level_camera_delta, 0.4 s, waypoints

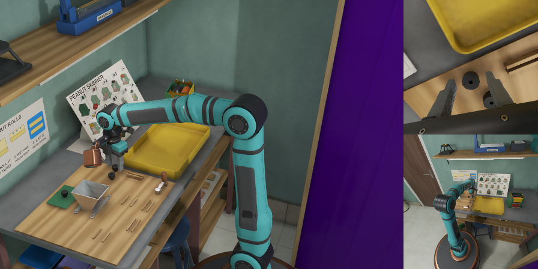R -320 1110 1501, 0 100 0, 83 0 -56, 50. Base. Camera 1146, 1 54 84, 100 -2 0

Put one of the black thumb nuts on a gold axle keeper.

R500500500500501500459 B500500500
